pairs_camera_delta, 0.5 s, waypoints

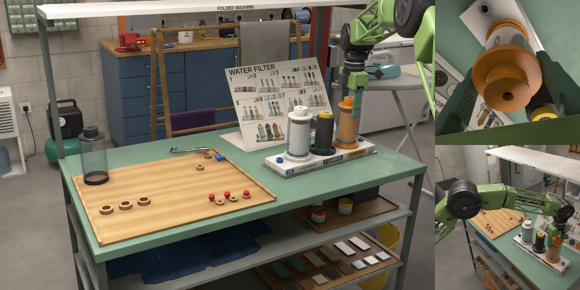R 435 -110 1445, 0 93 37, 19 37 -91, 73. Base. Camera 592, 0 -93 -38

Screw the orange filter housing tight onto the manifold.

position x=+1 y=+0 z=+0 rotation rx=+0.6 ry=+42.6 rz=+17.4 grip=-12 | base forward=+0 left=+0 turn_left=+0.0
